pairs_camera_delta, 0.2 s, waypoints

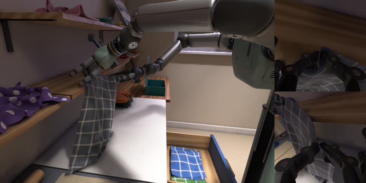R -103 -71 896, -81 30 -50, -53 -3 85, 0, tips 0 -9 146, 23 75 146, 0 5 148, -23 75 146. L -208 -85 664, -79 44 43, 19 -49 85, 0, tips 0 8 144, 23 -77 146, 0 -6 148, -23 -76 146. Base. Camera 1268, 2 -95 -32

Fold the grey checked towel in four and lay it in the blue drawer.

R: position x=+9 y=-20 z=-1 rotation rx=+1.6 ry=+2.6 rz=-1.2 thumb thumb_x=+0 thumb_y=+18 thumb_z=-9 index index_x=+0 index_y=+0 index_z=-1 middle middle_x=+0 middle_y=-28 middle_z=-16 ring ring_x=+0 ring_y=+1 ring_z=+0 | L: position x=+22 y=-6 z=-6 rotation rx=+0.3 ry=+2.7 rz=+2.9 thumb thumb_x=+0 thumb_y=-16 thumb_z=-8 index index_x=+0 index_y=+0 index_z=+0 middle middle_x=+0 middle_y=+27 middle_z=-16 ring ring_x=+0 ring_y=-1 ring_z=+0
